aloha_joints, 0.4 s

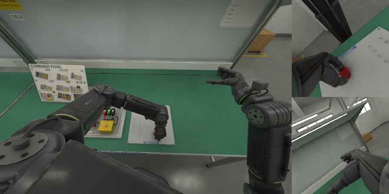R joints 22 24 -10 130 32 -60 85, 539 -109 1281, 42 87 -26, 91 -41 9, 81, tips 13 -10 103, 18 89 104, 3 90 105, -11 90 102, -24 88 86. L joints 62 24 -103 93 78 -67 -84, 379 55 883, 32 15 -93, 85 39 36, 23, tips 13 -22 105, 20 -58 105, 5 -58 105, -8 -34 56, -18 -33 50. Torso joints 883. Base. Camera 126 28 1548, 59 23 -77, 37 -93 0
[1.081, 0.422, -1.789, 1.631, 1.362, -1.168, -1.465, 0.29, 0.013, -0.022, 0.105, 0.020, -0.058, 0.105, 0.005, -0.058, 0.105, -0.008, -0.034, 0.056, -0.018, -0.033, 0.050, 0.391, 0.422, -0.177, 2.270, 0.553, -1.052, 1.478, 1.00, 0.013, -0.010, 0.103, 0.018, 0.089, 0.104, 0.003, 0.090, 0.105, -0.011, 0.090, 0.102, -0.024, 0.088, 0.086, 0.883, 0.000, 0.000, 0.000]

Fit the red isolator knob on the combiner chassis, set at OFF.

[1.072, 0.418, -1.791, 1.619, 1.356, -1.160, -1.471, 0.00, 0.013, -0.031, 0.105, 0.020, -0.049, 0.106, 0.005, -0.050, 0.105, -0.008, -0.034, 0.056, -0.017, -0.032, 0.049, 0.391, 0.422, -0.177, 2.270, 0.554, -1.052, 1.478, 1.00, 0.013, -0.010, 0.103, 0.018, 0.089, 0.104, 0.003, 0.090, 0.105, -0.011, 0.090, 0.102, -0.024, 0.088, 0.086, 0.883, 0.000, 0.000, 0.000]
